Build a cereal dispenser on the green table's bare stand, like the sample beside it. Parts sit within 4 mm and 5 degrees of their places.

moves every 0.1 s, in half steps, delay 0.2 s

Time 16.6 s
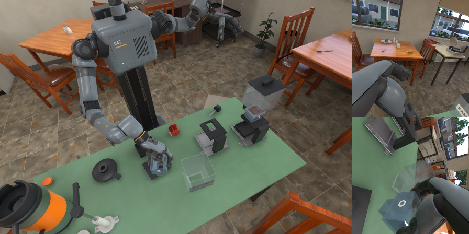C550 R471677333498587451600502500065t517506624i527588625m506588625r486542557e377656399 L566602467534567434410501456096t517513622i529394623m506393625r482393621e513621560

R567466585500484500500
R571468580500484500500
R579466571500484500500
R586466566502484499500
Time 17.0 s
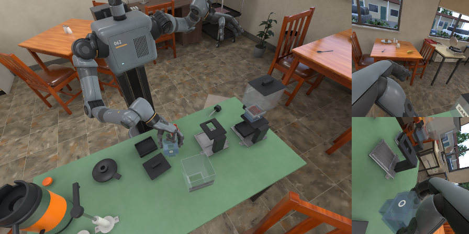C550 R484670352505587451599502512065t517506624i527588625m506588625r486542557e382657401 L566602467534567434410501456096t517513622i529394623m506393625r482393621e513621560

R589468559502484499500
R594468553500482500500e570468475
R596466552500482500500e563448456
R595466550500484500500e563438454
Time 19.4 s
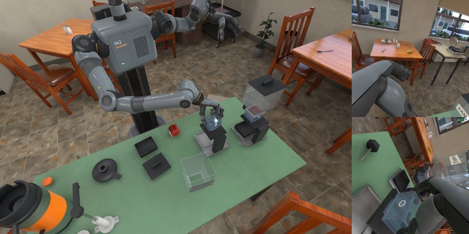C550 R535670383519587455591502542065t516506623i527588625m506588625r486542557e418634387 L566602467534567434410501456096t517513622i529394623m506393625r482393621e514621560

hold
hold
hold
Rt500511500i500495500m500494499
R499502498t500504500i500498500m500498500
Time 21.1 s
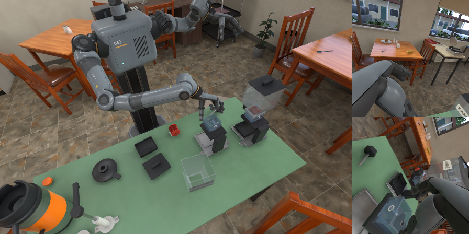C550 R533662386520587455591502542094t517491623i529602625m506602625r487541563e417630384 L566602467534567434410501456096t517513622i529394623m506393625r482393621e513621560

hold
hold
hold
R474506504506500498500t500507500i499494500m500494500
R448514507513498494500t500512500i499489500m500489500
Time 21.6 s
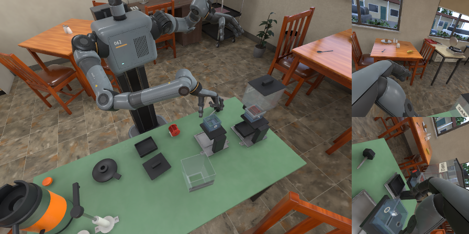C550 R532658387519587455591502542094t517491623i529602625m506602625r487540567e417629384 L566602467534567434410501456096t517513622i529394623m506393625r482393621e513621560

R419530510520498489500t500512500i499489500m500488500
R403544512523498486500t500511500i499490500m500488500
R393554513525496485500t500512500i499489500m500488500
R391560514525496485500t500514500i499490500m500488500
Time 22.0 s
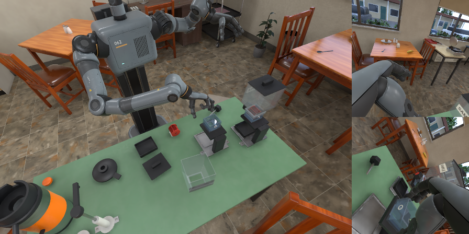C550 R523662389524589462590494543074t517502624i528592625m506593625r487540567e406635382 L566602467534567434410501456096t517513622i529394623m506393625r482393621e513621560

R391564514525496485500t500512500i499490500m500488500e364534535
R393564515525496485500t500510500i499489500m500488500e369522542
R395564514525498485500t500509500i499488500m500488500
R403558512523498488500t500509500i499487500m500488500
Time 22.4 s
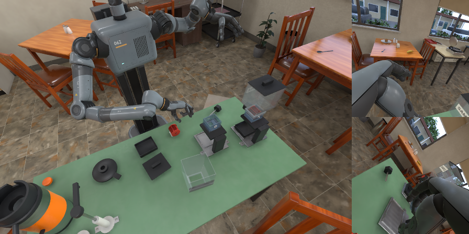C550 R497676393536591482587474542044t517517624i526578625m506576625r487540567e377646388 L566602467534567434410501456096t517513622i529394623m506393625r482393621e513621560

R423546509518498490500t500510500i499493500m500495500
R445536506514498491500t500508500i499493500m500495500
R470522504t500503500m500497500
Rm500499500
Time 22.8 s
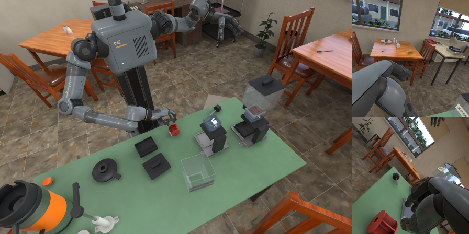C550 R478686396545589496583460538021t517528624i525565625m506565625r487540567e354649399 L566601467534567434410501456096t517513622i529394623m506393625r482393621e513621560

Rt500505499i500496499m500497499r500500499
Rt500502500i500500499m500499500r500500501
R502504499r500500501
R508520499501500502500r500500501
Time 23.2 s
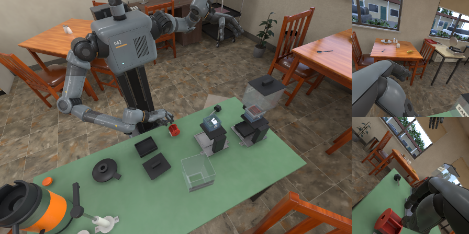C550 R476688397546589498583458538013t517532623i525561625m506562624r487540566e351650403 L566602467534567434410501456096t517513622i529394623m506393625r482393621e513621560

R516536499
R520546496
R518550498502500499500
R515542499
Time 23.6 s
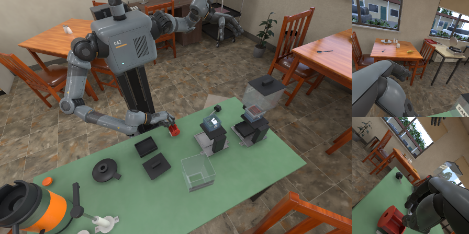C550 R478693396545589498583459538013t517532624i525562624m506562625r487540567e353651404 L566602467534567434410501456096t517513622i529394623m506393625r482393621e513621560

R509530501
R504514501
hold
hold
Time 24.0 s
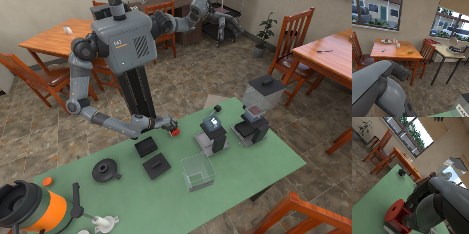C550 R481701396545589499583458537013t517532624i525562624m506562625r487540567e358655406 L566602467534567434410501456096t517513622i529394623m506393625r482393621e513621560

Ri500500501
hold
hold
hold
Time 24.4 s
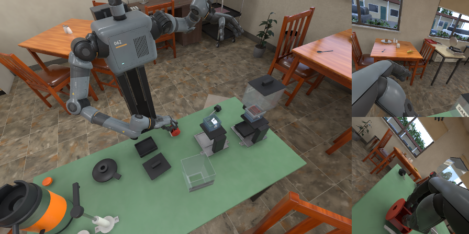C550 R481702396545589499583458537013t517532624i525562625m506562625r487540567e358655407 L566602467534567434410501456096t517513622i529394623m506393625r482393621e513621560

Rt500503500i500496500m500497500
Rt500505500i499493500m500495500
Rt500505500m500495500
Rt500505500i499493499m500494500
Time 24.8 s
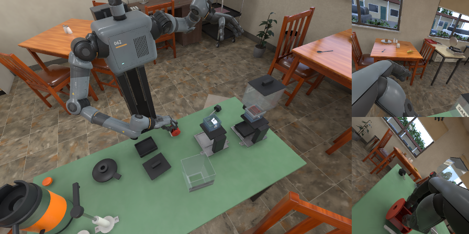C550 R481702396545589499583458537010t517533624i525560625m506560625r487540567e358655407 L566602467534567434410501456096t517513622i529394623m506393625r482393621e513621560

Rt500505500i500495499m500494500
Rt500502500i500498500m500497500
Rt501506498i500497499m500499499r500500499
Rt501511496i500494498m500497497r500500497
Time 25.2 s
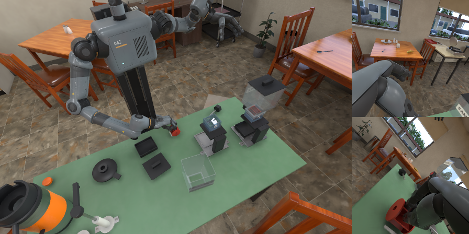C550 R481702396545589499583458537000t516537624i524554625m506554625r487540567e358655407 L566602467534567434410501456096t517513622i529394623m506393625r482393621e513621560

Rt502514495i499492497m500495497
Rt502512495m500495497r500500497
Rt502513495i499491496m500494497r500500497
Ri499491497r500500497
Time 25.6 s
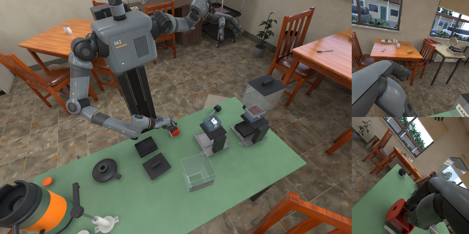C550 R481702396545589499583458537000t517539624i524554625m506554624r487540565e358655407 L566602467534567434410501456096t517513622i529394623m506393625r482393621e513621560

Rr500500497
hold
Rr500500497
hold
R500498500
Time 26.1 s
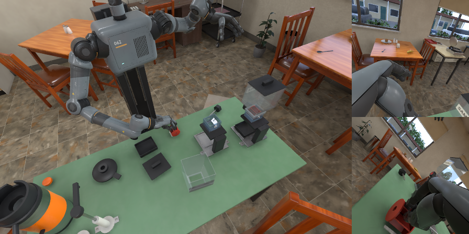C550 R481701396545589499583458537000t517539623i524554625m506554624r487540561e358655407 L566602467534567434410501456096t517513622i529394623m506393625r482393621e513621560

R499482498r500501498
R501460497
R511432496499500503500
R521414495497500505500r500501499
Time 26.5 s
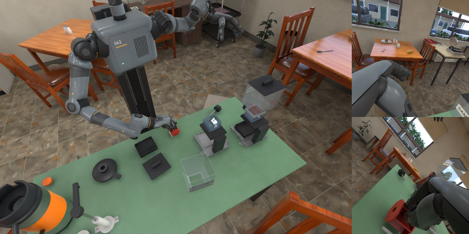C550 R481699396545589499583459537000t517539623i524554625m506554624r487541558e358655406 L566602467534567434410501456096t517513622i529394623m506393625r482393621e513621560

R539400491496498508500e533464436
R553396489497498509500
R561394486496500512500
R563396485496500512500
